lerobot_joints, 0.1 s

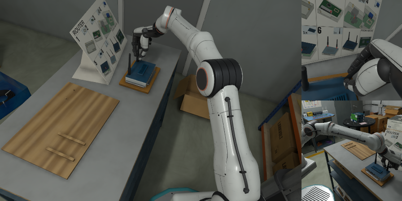R joints 81 48 53 12 57 -46, 286 -781 91, 14 7 -99, 50 -86 1, 7, tips 21 44 177, 23 83 178, 9 63 99, -14 59 89, -31 59 80. Torso joints 438. Camera 360 102 726, -14 -66 -74, -99 8 11
{"j1.pos": 81.4, "j2.pos": 48.2, "j3.pos": 52.6, "j4.pos": 11.5, "j5.pos": 56.9, "j6.pos": -46.1, "grip.pos": 5, "thumb_x.pos": 21.2, "thumb_y.pos": 44.1, "thumb_z.pos": 176.6, "index_x.pos": 23.4, "index_y.pos": 82.9, "index_z.pos": 178.2, "middle_x.pos": 9.3, "middle_y.pos": 62.9, "middle_z.pos": 99.2, "ring_x.pos": -14.2, "ring_y.pos": 58.9, "ring_z.pos": 88.6, "little_x.pos": -30.9, "little_y.pos": 58.6, "little_z.pos": 79.6, "t1.pos": 438.2}

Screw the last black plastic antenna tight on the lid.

{"j1.pos": 81.4, "j2.pos": 48.3, "j3.pos": 52.5, "j4.pos": 11.5, "j5.pos": 57.0, "j6.pos": -46.1, "grip.pos": 1, "thumb_x.pos": 7.2, "thumb_y.pos": 50.1, "thumb_z.pos": 176.6, "index_x.pos": 36.4, "index_y.pos": 77.9, "index_z.pos": 178.2, "middle_x.pos": 9.3, "middle_y.pos": 62.8, "middle_z.pos": 99.2, "ring_x.pos": -14.2, "ring_y.pos": 58.9, "ring_z.pos": 88.9, "little_x.pos": -30.0, "little_y.pos": 58.7, "little_z.pos": 78.7, "t1.pos": 438.2}
